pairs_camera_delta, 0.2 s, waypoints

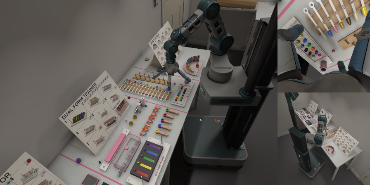R 226 -81 1295, 13 73 67, 28 -67 68, 141, tips 0 -80 158, 124 0 138, 0 80 157, -124 0 138. Base. Camera 1721, -10 -73 -68

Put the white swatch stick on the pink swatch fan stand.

position x=-22 y=+61 z=+3 rotation rx=+0.6 ry=+4.7 rz=+4.4 grip=+1 thumb thumb_x=+0 thumb_y=+0 thumb_z=+0 index index_x=+0 index_y=+0 index_z=+0 middle middle_x=+0 middle_y=+0 middle_z=+0 ring ring_x=+0 ring_y=+0 ring_z=+0 | base forward=+0 left=+0 turn_left=-0.1
